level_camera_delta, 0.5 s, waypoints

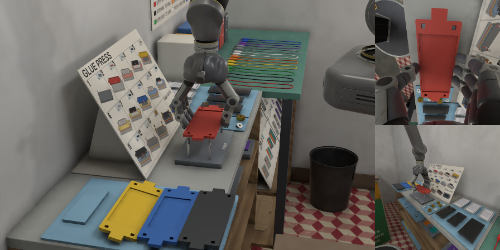R 42 522 1270, 0 100 0, -97 0 23, 74, tips 0 -52 176, 30 46 178, 0 46 178, -30 46 178. Base. Camera 616, 0 39 92, 100 1 0

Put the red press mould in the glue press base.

R501502505501500500485t500521497i500490499m500489499r500489499 B500500500
